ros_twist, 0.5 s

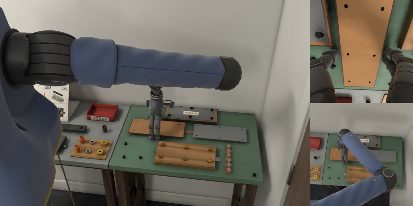R 606 -487 843, 0 0 -100, -99 13 0, 133, tips 0 -79 177, 15 77 178, -15 76 179. Base. Camera -705 -554 1909, 82 5 -57, 4 -100 -3

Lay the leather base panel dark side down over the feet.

twist: {linear: {x: 0.000, y: 0.000, z: 0.000}, angular: {x: 0.00, y: 0.00, z: 0.00}}
gripper: {position: 0.118}
thumb: {thumb_x: 0.000, thumb_y: 0.018, thumb_z: 0.001}
index: {index_x: 0.000, index_y: -0.017, index_z: 0.001}
middle: {middle_x: 0.000, middle_y: -0.012, middle_z: 0.001}
cmd_vel: {linear: {x: 0.000, y: 0.000}, angular: {z: 0.000}}
